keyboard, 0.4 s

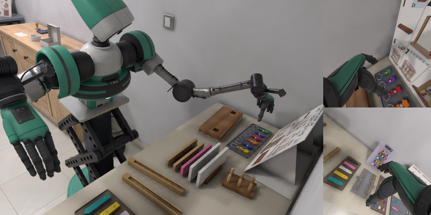R -258 422 439, 0 100 0, 74 0 -68, 96, tips 15 -12 123, 21 106 124, 4 106 125, -13 107 122, -28 104 102. L 540 611 993, 12 99 -7, -70 4 -71, 96, tips 15 9 124, 23 -100 125, 6 -103 125, -10 -40 66, -21 -39 60. Base. Camera 738, 3 52 85, 100 -6 0

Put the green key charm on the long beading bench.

L> d19 f44 w18 x38 thumb 0 -15 0 index 0 15 0 middle 0 15 0
